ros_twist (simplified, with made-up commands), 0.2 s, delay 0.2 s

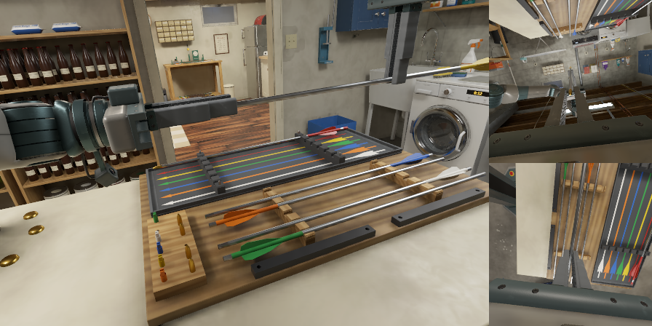R 503 -399 284, -1 0 -100, 98 -22 -1, 8. L 575 -71 280, -22 -98 0, 98 -22 3, 18. Base. Camera 202 128 373, 78 -47 -42, -54 -84 -7

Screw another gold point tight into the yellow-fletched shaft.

right_twist: {linear: {x: 0.000, y: 0.000, z: 0.000}, angular: {x: 0.00, y: 0.00, z: 0.00}}
right_gripper: {position: 0.000}
left_twist: {linear: {x: 0.001, y: 0.002, z: 0.000}, angular: {x: 0.47, y: 2.16, z: 0.01}}
left_gripper: {position: 0.018}
cmd_vel: {linear: {x: 0.000, y: 0.000}, angular: {z: 0.00}}
